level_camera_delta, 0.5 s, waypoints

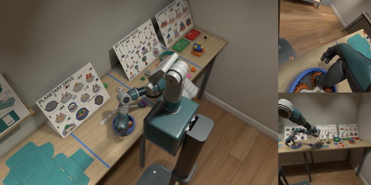R -87 1285 702, 1 100 0, -15 1 -99, 43, tips 18 12 125, 24 70 125, 6 70 125, -10 40 66, -21 39 60. Base. Camera 1351, 0 79 61, 100 0 0

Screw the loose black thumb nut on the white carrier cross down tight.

R468500507499500500488t496511499m500501500r500500500l500500500 B500500501
